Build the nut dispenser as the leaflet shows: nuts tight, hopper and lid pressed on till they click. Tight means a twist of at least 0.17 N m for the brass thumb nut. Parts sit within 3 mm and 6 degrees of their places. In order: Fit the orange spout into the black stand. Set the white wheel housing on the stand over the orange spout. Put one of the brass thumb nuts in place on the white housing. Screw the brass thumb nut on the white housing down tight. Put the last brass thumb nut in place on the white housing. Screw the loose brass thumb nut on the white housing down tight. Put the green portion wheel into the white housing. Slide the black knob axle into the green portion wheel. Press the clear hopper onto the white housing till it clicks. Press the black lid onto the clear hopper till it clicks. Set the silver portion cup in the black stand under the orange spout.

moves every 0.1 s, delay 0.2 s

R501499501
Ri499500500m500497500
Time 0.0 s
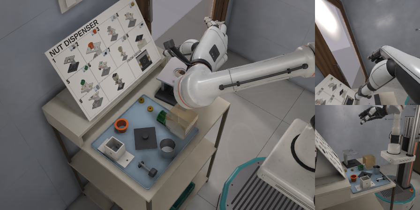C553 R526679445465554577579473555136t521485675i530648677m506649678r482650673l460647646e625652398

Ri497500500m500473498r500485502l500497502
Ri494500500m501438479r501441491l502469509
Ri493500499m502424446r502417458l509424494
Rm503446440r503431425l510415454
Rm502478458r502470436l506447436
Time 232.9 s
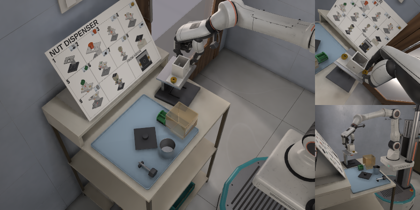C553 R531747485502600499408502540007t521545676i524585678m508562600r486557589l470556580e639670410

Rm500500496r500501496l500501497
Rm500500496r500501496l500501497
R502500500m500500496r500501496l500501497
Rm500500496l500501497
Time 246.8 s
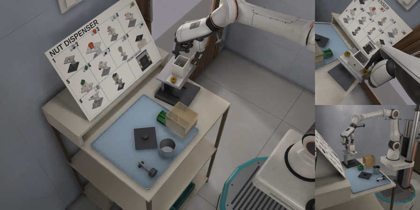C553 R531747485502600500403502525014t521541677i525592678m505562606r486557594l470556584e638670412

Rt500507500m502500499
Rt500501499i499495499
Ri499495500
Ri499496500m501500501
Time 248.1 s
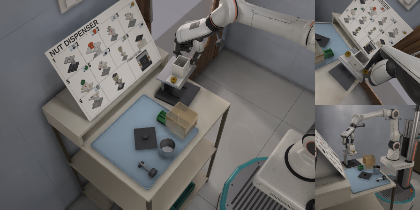C553 R531747485503600499403503525006t521548677i522587677m509562597r486557586l470557578e638670413

Rm500500496r499501496l500501497
Rt501512497m500500496r499501497l500501497
hold
Rm500501497r500502498
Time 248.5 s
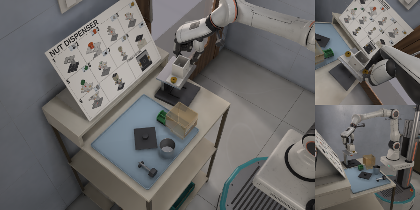C553 R531747485503600499403503525006t521548677i522587677m509563593r486558582l470558574e638670413

R500503501500501500500t501518494i503484495
R500504501500502500500t501519494r500502499
R501504500500505500500i503483495l500501500
R501503500500508500500t501520494i502484495
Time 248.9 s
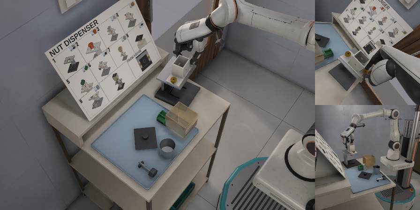C553 R531747485503600499403503526006t521548677i523587677m510564589r486560580l469559573e638670413

R501503500501509500500
R501503501501510500500
R501503501500510500500
R501503501500510500500
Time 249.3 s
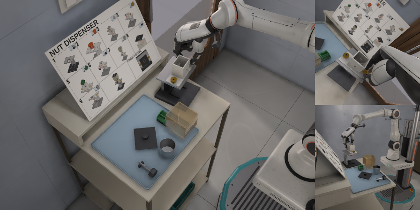C553 R531747485503600499407503537005t518548676i523586677m510564589r486561580l469560573e639670411

R501503501501510500500
R501503501501510500500t507519494
R501503501500509500500
R501503502500506500500
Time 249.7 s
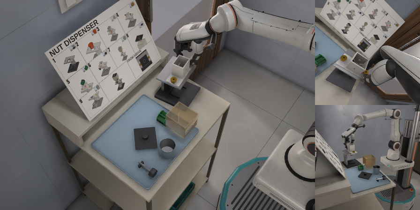C553 R531747485502600499413502550005t516549676i523586677m510564589r486561580l469560573e640669409

R501503501501504499500
R501503501501504499500
R501500501499499501500t510520494
hold
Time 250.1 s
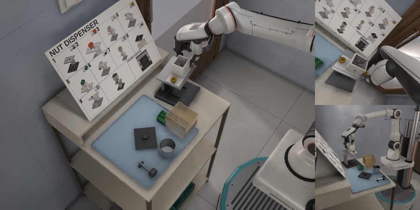C553 R531747485503600499418502557005t515548676i523586677m510563589r486561580l469560573e641669409

R501500501
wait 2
Rt506511497i501492497
Rt501501500i500499500
Rt500499500i500501500
Rt500499500i499502500
Rt501498500i500502500
Rt501498500i500502500
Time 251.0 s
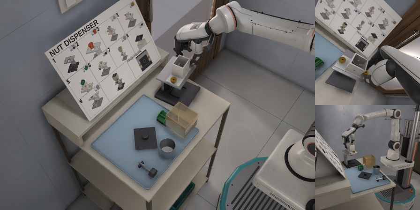C553 R531747485502600498417502555008t515546676i523587677m510563589r486561580l469560573e641669409

Rt503489500i500509500m500500503r500498503l500499502
Rt505484500i499515500m500498510r500499505l501497507
Rt506484500i498516500m499498512r500499505l500498504
Rt503495500i498511501m499499510r500498509l501498507
